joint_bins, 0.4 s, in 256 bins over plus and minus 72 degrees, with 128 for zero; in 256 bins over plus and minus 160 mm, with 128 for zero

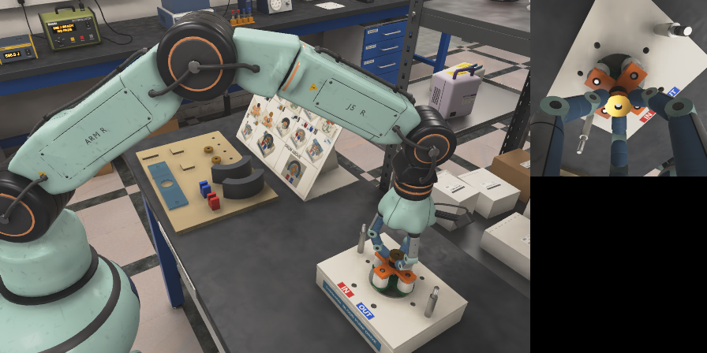R joints 46 45 69 5 62 143, 429 -445 134, 0 0 -100, -98 18 0, 23, tips 0 -20 146, 17 11 146, -16 10 146. Torso joints 302. Base. Camera -112 -650 691, 58 58 -58, 70 -72 -3

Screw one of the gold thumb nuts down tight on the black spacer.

128 127 129 127 127 130 56 128 117 131 140 136 133 117 137 132 128 128 128 128
